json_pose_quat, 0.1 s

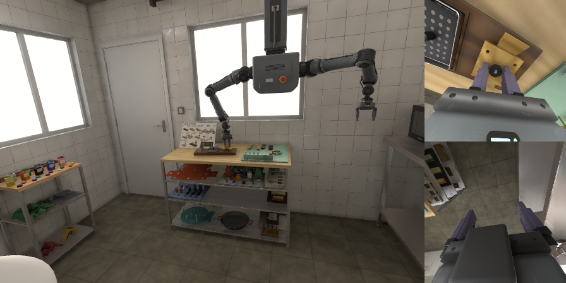R 100 -639 338, 0 0 -100, 0 -100 0, 94. L 177 461 72, 0 1 -100, 43 -90 -1, 32. Base. Camera -1780 -101 655, 91 33 -25, 33 -94 -7
{"right": {"position": [0.100, -0.639, 0.338], "rotation": [0.001, 1.000, 0.001, 0.000], "gripper": 0.094}, "left": {"position": [0.177, 0.461, 0.072], "rotation": [0.003, -0.975, -0.222, 0.001], "gripper": 0.032}, "base": [0.000, 0.000, 0.000]}

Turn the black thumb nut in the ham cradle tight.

{"left": {"rotation": [0.003, -0.895, -0.447, 0.000]}}
